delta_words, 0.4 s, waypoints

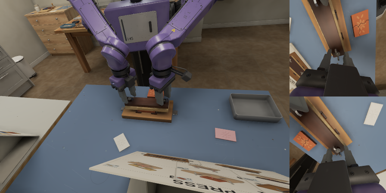R -127 419 444, 0 100 0, -66 0 -75, 40. L 20 418 415, 0 100 0, 65 0 76, 40. Base. Camera 508, -10 69 72, 99 14 0

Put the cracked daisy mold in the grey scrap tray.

R left 25 up 49 away 14 ccw 7 L left 16 up 25 away 58 ccw 14 open 34 B500500500
